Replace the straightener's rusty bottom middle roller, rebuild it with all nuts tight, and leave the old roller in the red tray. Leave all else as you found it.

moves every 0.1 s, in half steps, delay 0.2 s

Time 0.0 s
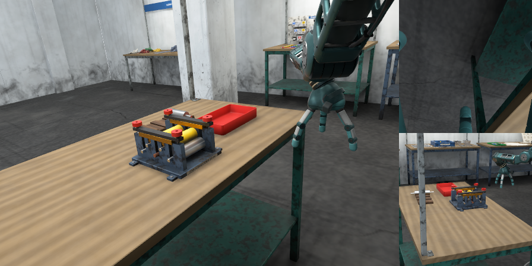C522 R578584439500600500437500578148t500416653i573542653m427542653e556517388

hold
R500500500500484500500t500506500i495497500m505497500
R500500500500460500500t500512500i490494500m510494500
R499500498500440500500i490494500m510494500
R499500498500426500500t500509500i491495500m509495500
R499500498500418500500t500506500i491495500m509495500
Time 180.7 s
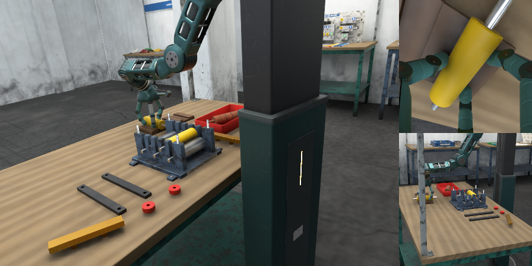C522 R437592540500600500430500428052t500468653i531518654m469518653e478523490

Ri481489493m519489493
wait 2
R501478497500498500500
R503456493500494500500
R508440476501480502500
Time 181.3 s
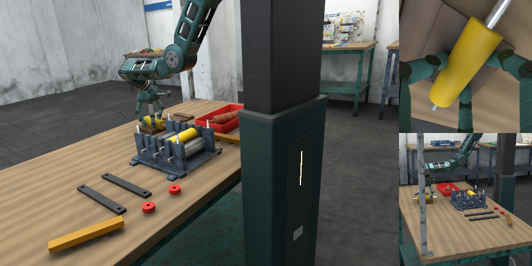C522 R437592539500600500431500428051t500468653i531518653m470517653e479524490

R518434452500468500500
R527440436502462499500
R526448435502460499500
R524458438500460500500
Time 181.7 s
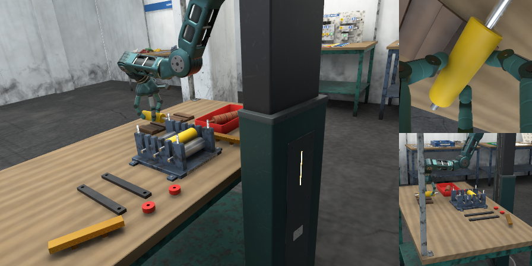C522 R438583534500600499440500420051t500468653i531518653m470517653e484527485

R520462443498460501500
R520464443500460500500
R521464445500462500500
R521464445500462500500
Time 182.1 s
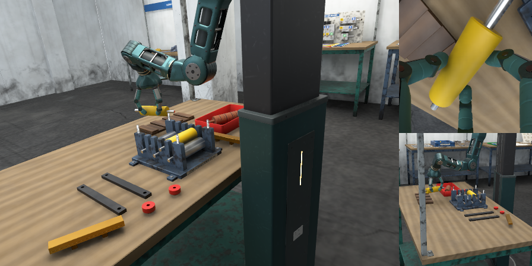C522 R444573520500600500469500405051t500468653i531518653m470517653e497533474

R519466446500460500500
R519466446500460500500
R521466448498460501500
R521466448498460501500
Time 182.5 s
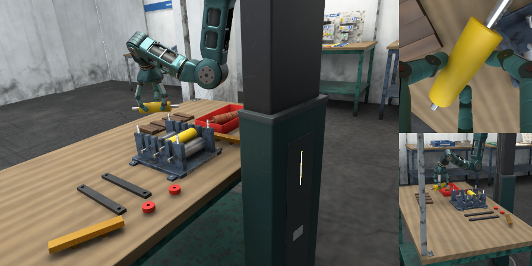C522 R448567510500600500494500400051t500468653i531518653m470517653e503535470

R521470445500460500500
R522478442500462500500
R524486438500462500500
R524492436500460500500
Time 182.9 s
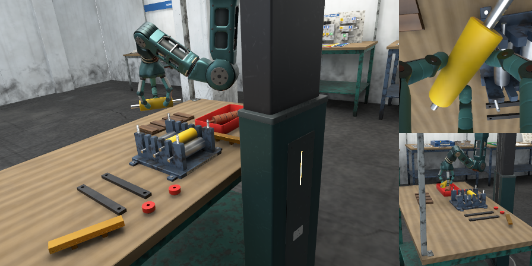C522 R452561499500600500523500403051t500468653i531518653m470517653e512536466

R526498435500460500500
R525502433498460501500
R527508432497462499500
R527520429497460499500
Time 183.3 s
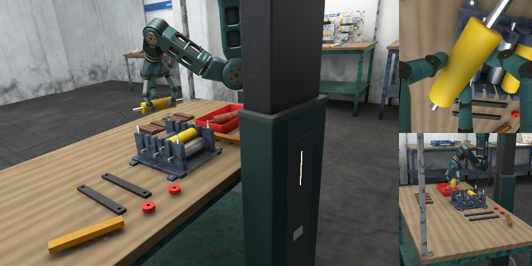C522 R457560484500600501552501415051t500468653i531518653m470517653e525535465

R527532432500462500500
R518544455500472500500
R508546480498484501500
R502530496
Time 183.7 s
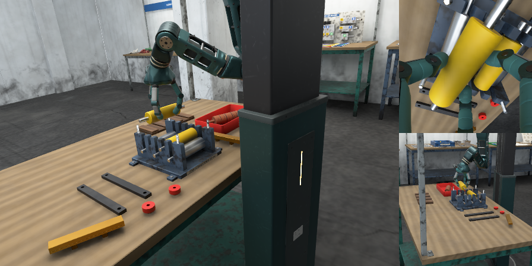C522 R463565470500600501574500432051t500468653i531518653m470517653e536533470

R502510499
hold
hold
hold
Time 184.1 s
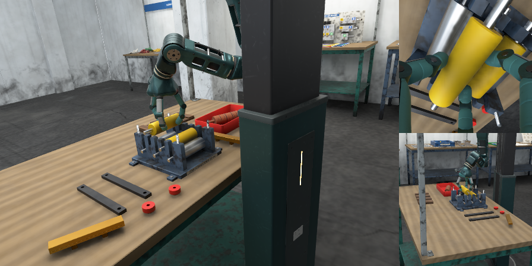C522 R463571469500600500577500436051t500468653i531518653m470517653e539532470

hold
R498494501
hold
hold
hold
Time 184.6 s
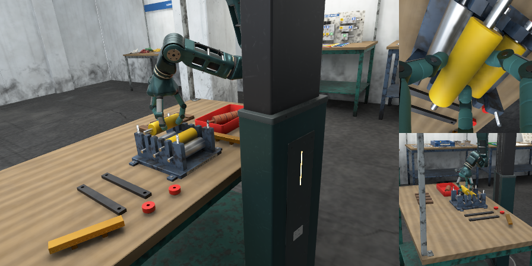C522 R463571469500600500576500436051t500468653i531518653m470517653e539532470

R503496501502500499500
R503498501
R503512501
R501526502
R501536502
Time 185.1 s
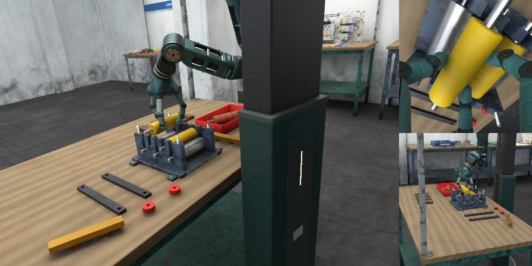C522 R463572469500600500576500436051t500468653i531518653m470517653e539532470

R500536500
R502532499
R502524499
hold
